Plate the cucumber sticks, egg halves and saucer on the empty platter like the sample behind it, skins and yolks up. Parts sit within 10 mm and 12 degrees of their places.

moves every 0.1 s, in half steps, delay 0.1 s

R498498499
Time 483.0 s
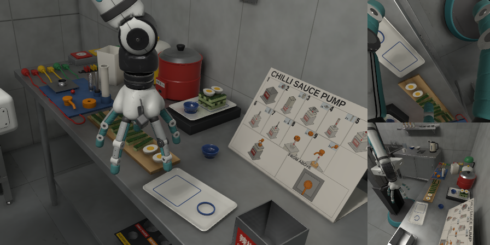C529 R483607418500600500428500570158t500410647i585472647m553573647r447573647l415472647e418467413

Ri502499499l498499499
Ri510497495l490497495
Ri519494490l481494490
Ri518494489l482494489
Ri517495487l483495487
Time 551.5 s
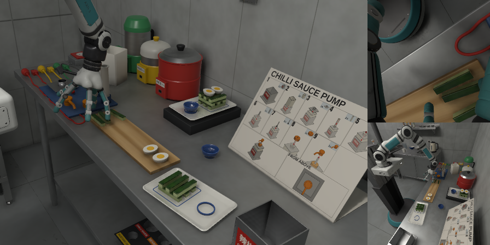C529 R420646530476595480574531560158t500410647i613463629m553572647r447573646l387463629e413506483

R501514498
hold
hold
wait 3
R502498494
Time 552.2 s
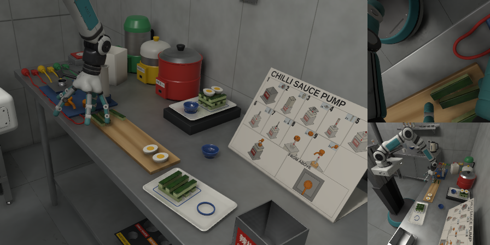C529 R420649530476595481574531560158t500410647i613463629m553572647r447573646l387463629e413508484

hold
hold
hold
R501512498500498500500t500504500m498497500r502497500
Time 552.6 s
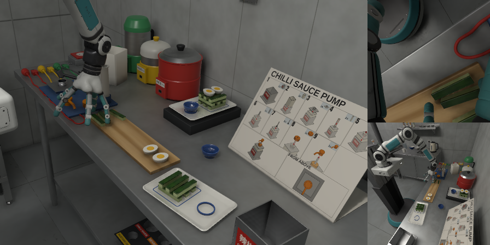C529 R420649530476595481574531560158t500410647i613463629m553572647r447573646l387463629e413508484

R501524498500496500500t500507500m496495500r504494500
R501518498t500510500m494493500r506492500
Rt500510500m494492500r506492500
Rt500509500m497497500r503496500
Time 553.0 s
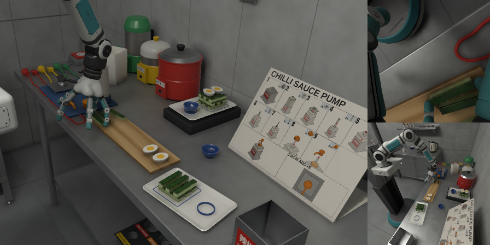C529 R420653530476595480573531561146t500419647i613463629m548565647r453565647l387463629e414511485

Rt500501500m500501500r500500501
Rt500496501i498501502m498499501r502498501l503501503
R501494498i495502504l504502504
R499480497t500501500i494502505m496495500r504495500l506502505
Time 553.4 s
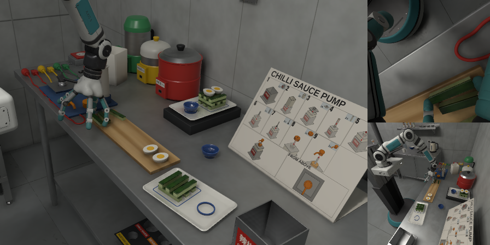C529 R420652530476595480573531561142t500421648i612463630m547564647r453563647l389463630e414511485

R502466494i494502505m496496500l506502505
R512458481i494502505l506502505
R525460463t500501500i494502505l506502504
R543468439500498500500i494502504l506502504
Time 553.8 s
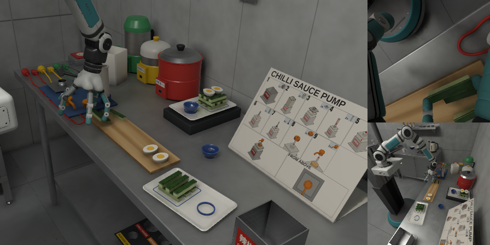C529 R422645528477595480573531561136t500423648i604466636m546560647r454559647l396466636e414506483

R557478419i497501502l506502504
R566484408500496500500i498501501
R571486405i497501501
R572486404498496499500
